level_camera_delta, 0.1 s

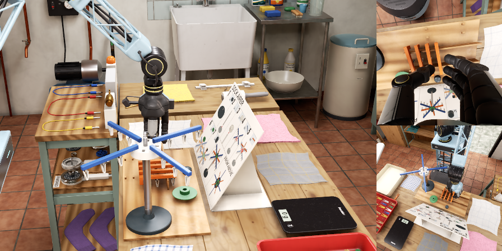R -116 778 1553, -2 100 4, 6 -4 100, 19, tips 0 -22 176, 30 20 177, 0 20 178, -30 20 178. Camera 1714, 0 42 91, 100 0 0

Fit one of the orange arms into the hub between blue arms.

R502515509502481498499t500500500i500500500m500500500r500500500
